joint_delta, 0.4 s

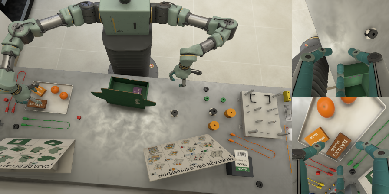R joints 113 61 -119 64 137 -105 35, 509 -557 113, 0 1 -100, 100 -5 0, 81, tips 0 -49 147, 42 24 147, -42 24 147. L joints 115 64 -101 123 134 -108 -72, 416 310 160, 14 -1 -99, 96 26 13, 44, tips 0 30 147, 26 -15 147, -26 -15 147. Torso joints 331. Base. Camera 830 87 1149, -30 2 -95, 1 100 2

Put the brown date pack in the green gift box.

R465464511379514494460501t500500500i501500500m500500500 L501501500501501500500499t500500500i500500500m500500500 B500500500
